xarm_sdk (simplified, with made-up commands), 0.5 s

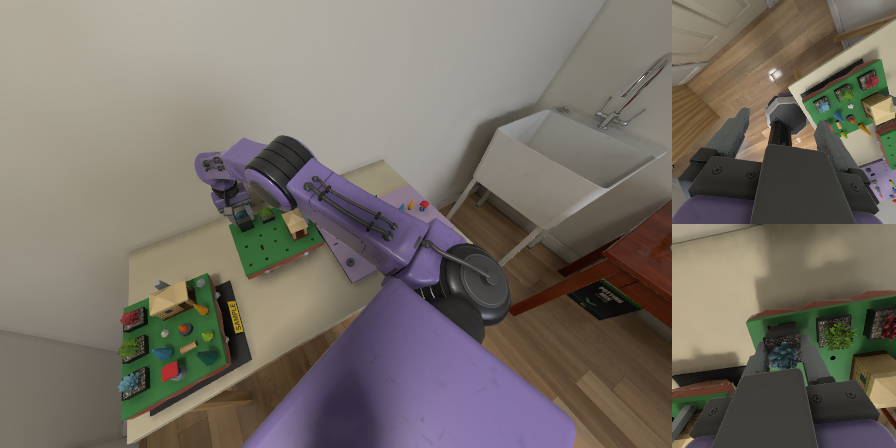R 651 -166 133, 0 0 -100, -27 -96 0, 45. L 400 390 341, 0 0 -100, 50 -87 0, 94. Base. Head -45 53. Camera 103 -53 717, 42 -43 -80, -71 -70 0
right.set_servo_cartesian([650.6, -165.5, 133.3, 179.8, 0.1, -15.5])
right.set_gripper_position(410)
left.set_servo_cartesian([400.4, 389.7, 341.4, -179.9, -0.1, 29.8])
left.set_gripper_position(850)
base.move(0.0, 0.0, 0.0)
head.move(-45.4, 53.0)

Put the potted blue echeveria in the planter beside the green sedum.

right.set_servo_cartesian([650.6, -165.3, 103.8, 179.9, 0.0, -15.5])
right.set_gripper_position(395)
left.set_servo_cartesian([400.2, 389.6, 341.5, -179.9, -0.1, 29.8])
